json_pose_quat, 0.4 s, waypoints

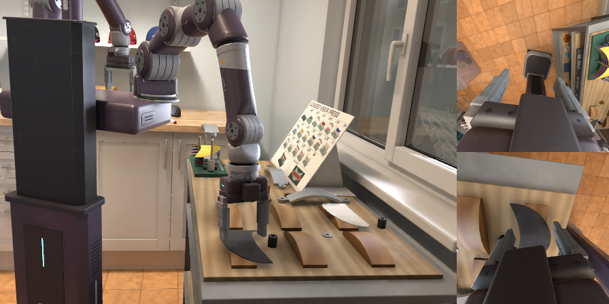R -214 -542 71, -10 -9 -99, -66 76 0, 81. L 391 129 290, 0 0 -100, 0 -100 0, 94. Base. Camera -1035 -738 455, 93 27 -24, 30 -95 6
{"right": {"position": [-0.214, -0.542, 0.071], "rotation": [0.064, 0.349, -0.935, 0.025], "gripper": 0.081}, "left": {"position": [0.391, 0.129, 0.290], "rotation": [0.001, -1.000, 0.000, 0.000], "gripper": 0.094}, "base": [0.000, 0.000, 0.000]}

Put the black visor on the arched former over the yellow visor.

{"right": {"position": [-0.216, -0.543, 0.049], "rotation": [0.065, 0.350, -0.934, 0.026]}, "left": {"position": [0.391, 0.130, 0.290]}}
